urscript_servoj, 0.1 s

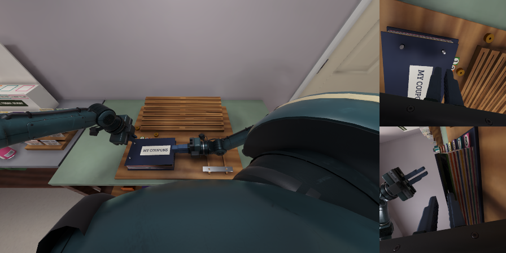R joints 31 61 -89 94 42 42 95, 396 -176 79, 57 82 -7, -4 -6 -100, 17. L joints 95 4 -125 74 103 -43 -59, 526 -38 129, 17 -23 -96, 79 -56 27, 7. Torso joints 485. Base. Head -35 49. Camera 93 -45 610, 54 -38 -75, -58 -81 0
servoj([0.5402, 1.0643, -1.5520, 1.6347, 0.7317, 0.7244, 1.6569]) # right
rq_move(215) # right
servoj([1.6663, 0.0697, -2.1791, 1.2951, 1.7905, -0.7469, -1.0383]) # left
rq_move(239) # left
set_torso([0.485])
set_base([0.000, 0.000, 0.0000])
set_head([-0.6187, 0.8516])

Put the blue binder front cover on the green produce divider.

servoj([0.5390, 1.0728, -1.5532, 1.6390, 0.7293, 0.7295, 1.6596]) # right
rq_move(235) # left
set_base([0.000, 0.000, 0.0002])
